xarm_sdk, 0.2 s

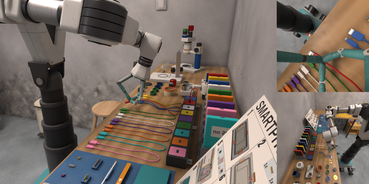R 355 54 17, -34 -3 -94, 94 10 -34, 2, tips 0 -7 165, 6 2 168, -8 3 167. Base. Camera 611 -766 409, -23 90 -36, 97 25 -1
arm.set_servo_cartesian([355.4, 53.9, 16.8, -160.2, -0.2, 96.2])
arm.set_gripper_position(8)
arm.move_thumb(0.0, -7.0, 165.2)
arm.move_index(5.6, 1.5, 167.7)
arm.move_middle(-8.3, 3.1, 166.9)
base.move(0.0, 0.0, 0.0)

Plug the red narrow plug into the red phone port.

arm.set_servo_cartesian([356.0, 54.0, 35.9, -160.1, -0.1, 96.2])
arm.set_gripper_position(0)
arm.move_thumb(0.0, -5.6, 165.0)
arm.move_index(-2.4, -1.4, 163.7)
arm.move_middle(-1.3, 1.0, 163.8)
base.move(0.0, 0.1, 0.0)
